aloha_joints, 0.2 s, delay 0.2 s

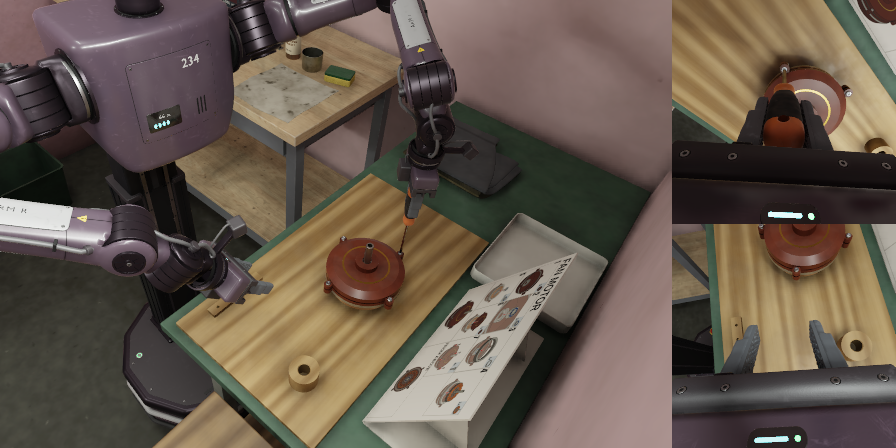R joints 112 55 -125 121 -30 20 71, 418 -56 211, 0 67 -74, 100 0 0, 52. L joints 125 50 -129 99 -75 19 1, 493 301 227, 0 1 -100, 72 -69 0, 32. Torso joints 814. Base. Camera 865 -372 924, -45 53 -72, 70 71 8
[2.173, 0.873, -2.254, 1.736, -1.313, 0.328, 0.011, 0.29, 1.954, 0.960, -2.178, 2.108, -0.529, 0.349, 1.230, 0.47, 0.814, 0.000, 0.000, 0.000]

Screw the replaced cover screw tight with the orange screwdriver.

[2.194, 0.869, -2.298, 1.739, -1.280, 0.343, -0.686, 0.00, 1.955, 0.958, -2.177, 2.106, -0.530, 0.351, 1.233, 0.47, 0.813, 0.000, 0.000, 0.000]
